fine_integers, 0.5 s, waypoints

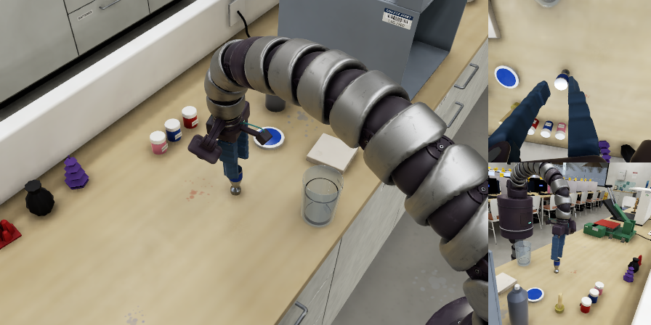R 681 -242 101, 3 -10 -99, -26 96 -10, 48. Camera 152 426 1005, 41 -56 -72, -81 -59 0
68085,-24216,10085,-4082,30951,-1559,4789

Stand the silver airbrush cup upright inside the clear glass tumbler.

68243,-24572,7651,-4115,30898,-1538,4790
